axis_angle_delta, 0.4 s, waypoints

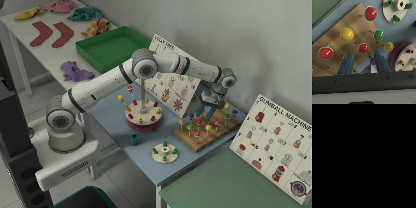R 617 -280 132, -31 20 -93, -79 49 37, 43. Base. Camera -301 -1086 1191, 48 60 -64, 78 -62 0

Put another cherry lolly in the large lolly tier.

position: -0.9 0.6 -2.9; rotation: -0.94 -0.30 0.13 0.1
base: 0.0 0.0 0.0
